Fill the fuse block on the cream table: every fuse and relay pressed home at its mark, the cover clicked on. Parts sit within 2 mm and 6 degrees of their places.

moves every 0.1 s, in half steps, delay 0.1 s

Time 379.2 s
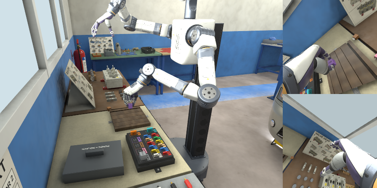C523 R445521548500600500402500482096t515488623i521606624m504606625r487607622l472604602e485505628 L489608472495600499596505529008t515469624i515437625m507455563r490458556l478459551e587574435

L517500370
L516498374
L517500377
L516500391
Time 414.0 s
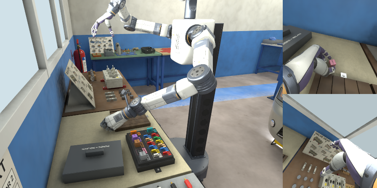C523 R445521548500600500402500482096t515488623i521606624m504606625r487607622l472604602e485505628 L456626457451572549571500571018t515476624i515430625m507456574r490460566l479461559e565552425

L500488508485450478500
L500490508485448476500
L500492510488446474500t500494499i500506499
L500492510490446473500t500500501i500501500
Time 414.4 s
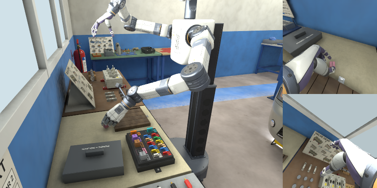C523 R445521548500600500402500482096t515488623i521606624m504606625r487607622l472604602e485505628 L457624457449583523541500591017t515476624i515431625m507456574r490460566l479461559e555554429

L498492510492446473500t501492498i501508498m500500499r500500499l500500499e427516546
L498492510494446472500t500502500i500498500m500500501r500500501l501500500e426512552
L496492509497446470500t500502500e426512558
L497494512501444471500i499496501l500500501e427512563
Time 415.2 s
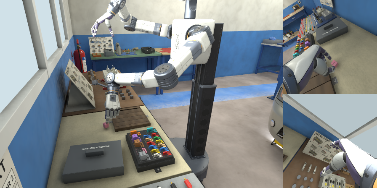C523 R445521548500600500402500482096t515488623i521606624m504606625r487607622l472604602e485505628 L457621460481598493466500594016t515475624i515432625m507456575r490460567l479461560e528559453

L497498505511450478500
L499498506511456480500
L499500504510468486500
L500498502506484493500
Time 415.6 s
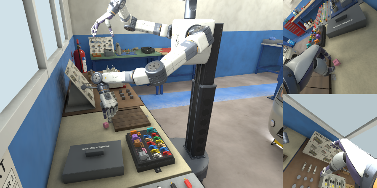C523 R445521548500600500402500482096t515488623i521606624m504606625r487607622l472604602e485505628 L458621461499600498436500577016t515475624i515432625m507456575r490460567l479461560e520558464

L500500500502494499500
hold
hold
L500500500
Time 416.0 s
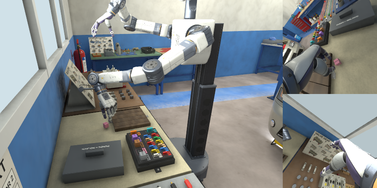C523 R445521548500600500402500482096t515488623i521606624m504606625r487607622l472604602e485505628 L458621461500600500433500574016t515475624i515432625m507456575r490460567l479461560e519557465

hold
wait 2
L492510492497500497500
L485518486493500494500
L484524488493500496500
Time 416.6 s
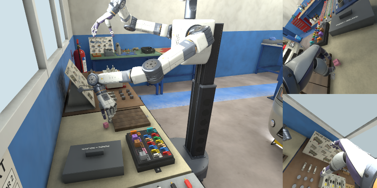C523 R445520548500600500402500482096t515488623i521606624m504606625r487607622l472604602e485505628 L456623460502600498433503574016t515475624i515432625m507456575r490460567l479461560e517557469

L489522493495500497500
L495520497
L498514500
L502508500
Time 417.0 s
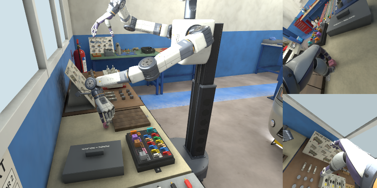C523 R445521548500600500402500482096t515488623i521606624m504606625r487607622l472604602e485505628 L455627459504600496433506574016t515475624i515432625m507456575r490460567l479461560e515557475

hold
hold
hold
Lt500495500i500504500
hold
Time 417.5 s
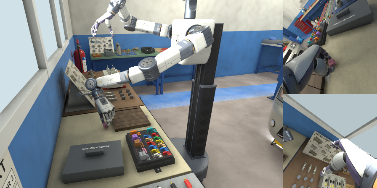C523 R445521548500600500402500482096t515488623i521606624m504606625r487607622l472604602e485505628 L455627459504600496433506574015t515474624i515433625m507456575r490460567l479461560e515557475

Li500504500
Lt500496500i500504500
Lt500499500i500502500r500500499
Lt500493498i501507498m500500498r500500498l500500498
Lt501488496i502513496m500500497r500500497l501500497
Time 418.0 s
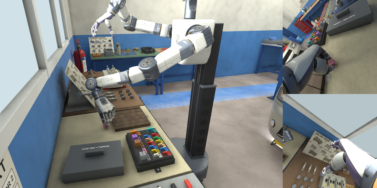C523 R445521548500600500402500482096t515488623i521606624m504606625r487607622l472604602e485505628 L455627459504600496433506574009t515470624i515436625m507456574r490460566l478461559e515557475

Lt501486495i502515495m500500497r500500497
Lt501485495i502515495m500500497r500500497l501499497
Lt501485496m500500497r500500497
Lm500500497r500500497l500500498
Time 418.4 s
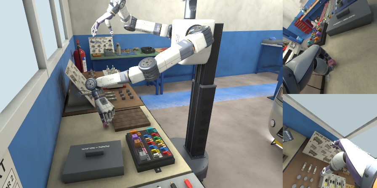C523 R445521548500600500402500482096t515488623i521606624m504606625r487607622l472604602e485505628 L455627459504600496433506574008t515469624i515437625m507456570r491460562l479460556e515557475

Lm500500497r499500497l500500498
hold
L500498500m500500497r500499497l500499498
L500486500500502500500
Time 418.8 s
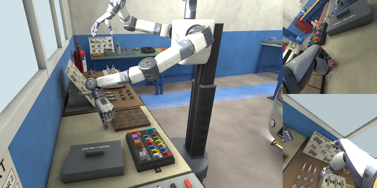C523 R445521548500600500402500482096t515488623i521606624m504606625r487607622l472604602e485505628 L455627459504600496433506574008t515469624i515437625m507456567r490460559l479460553e515557475

L500468500500508500500m500500497r500499498l500499498
L499450498500522500500e517486446
L501436496500538500500m500499498r499499499l500499499e526480426
L514428483500550500500e541476405
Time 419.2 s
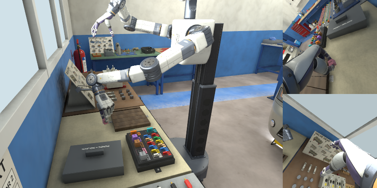C523 R445521548500600500402500482096t515488623i521606624m504606625r487607622l472604602e485505628 L455618459503600495445506583008t515469624i515437625m507456564r490459557l478459551e518554465

L529430466500558500500
L544452445502562500500m500500499r500498499
L558478430502564499500
L566496423500564498500
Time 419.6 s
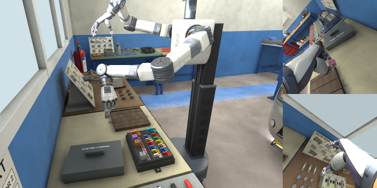C523 R445521548500600500402500482096t515488623i521606624m504606625r487607622l472604602e485505628 L463608448500600495485505599008t515469624i515437625m507455563r490457556l478458551e533550441

L564500423500564500500e616464404
L563500425502562500500e619456417
L564498423502564500500
L564500423500564500500
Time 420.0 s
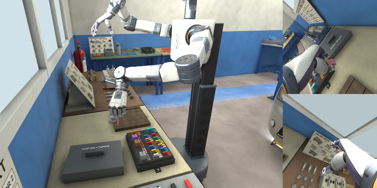C523 R445521548500600500402500482096t515488623i521606624m504606625r487607622l472604602e485505628 L476608432498600495530505595008t515469624i515437625m507455563r490457556l478458551e558542424

L566500421500564500500
L564500421502562500500
L562500422502562500500
L559500424502562500500
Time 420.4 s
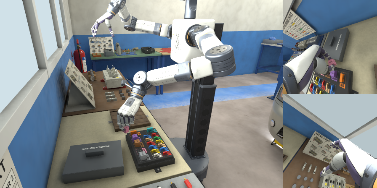C523 R445521548500600500402500482096t515488623i521606624m504606625r487607622l472604602e485505628 L489608416497600496569505572008t515469624i515437625m507455563r490457556l478458551e583531416

L556500429502558500500
L548506436501550502500
L540516446501544502500
L528528461500538502500
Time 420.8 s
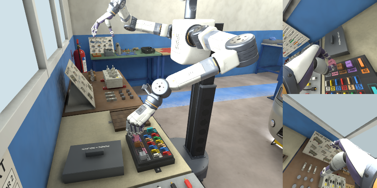C523 R445521548500600500402500482096t515488623i521606624m504606625r487607622l472604602e485505628 L500609403496600498591504542008t515469624i515437625m507455563r490457556l478458551e597523416

L514532477500530502500
L507530489500518500500
L501520496
L500512500
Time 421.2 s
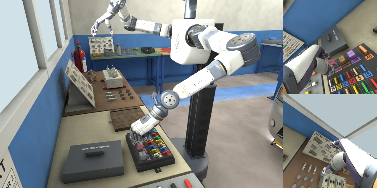C523 R445521548500600500402500482096t515488623i521606624m504606625r487607622l472604602e485505628 L501615400495600499596505528008t515469624i515437625m507455563r490457556l478458551e596524416

L500508500
hold
hold
hold
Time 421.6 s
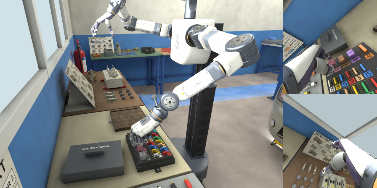C523 R445521548500600500402500482096t515488623i521606624m504606625r487607622l472604602e485505628 L501616400495600499596505529008t515469624i515437625m507455563r490457556l478458551e596524416

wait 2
L501502502498500500500t503475490i504525490m499500501r500500501
L503504505498498500500t505462481i508537480
L503508503t506460479i509539478
L504510501i509540477
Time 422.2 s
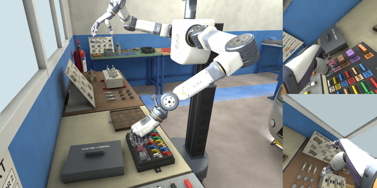C523 R445521548500600500402500482096t515488623i521606624m504606625r487607622l472604602e485505628 L502617401495600498596505529007t515468624i515437625m506455563r490457557l478458551e596525416

L502512500r500500499
L504512501m500500499
L504514501
L504518499
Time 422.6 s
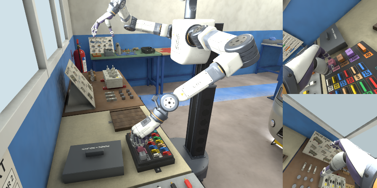C523 R445520548500600500402500482096t515488623i521606624m504606625r487607622l472604602e485505628 L502618401495600498595506529006t515467623i515437625m506455563r490457556l478458551e595525416

L504520499
L506524499
L504524499
L504526499
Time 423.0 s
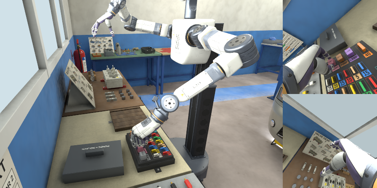C523 R445520549500600500402500482096t515488623i521606624m504606625r487607622l472604602e485505628 L502619401494600498595506529006t515466623i515436625m506455562r490457556l478458551e595525416

hold
L504522499
L504520499
L504518499
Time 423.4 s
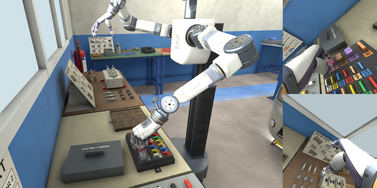C523 R445521549500600500402500482096t515488623i521606624m504606625r487607622l472604602e485505628 L502620401494600498595506529005t515466623i515436625m506455562r490457556l478458551e595526416

L500508498t506464481i509542476
L498500500
L498500500
hold
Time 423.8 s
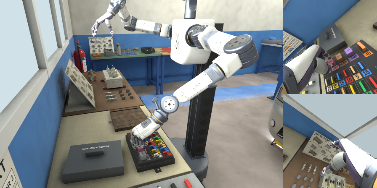C523 R445521548500600500402500482096t515488623i521606624m504606625r487607622l472604602e485505628 L502620401495600498595505529006t515466623i515436625m506455562r490457556l478458551e595526416

hold
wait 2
Lt503480493i504523492
Lt500499500i500501500
Lt500502500i500498500
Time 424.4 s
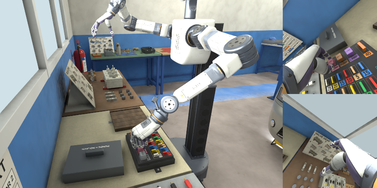C523 R445520548500600500402500482096t515488623i521606624m504606625r487607622l472604602e485505628 L502619401495600498595505529007t515468624i516436625m506455562r490457556l478458551e595526416

Lt500503500i500496500
hold
Li500498500
L500490500500498500500t500504500i500501500m500501502r500501502l500501501
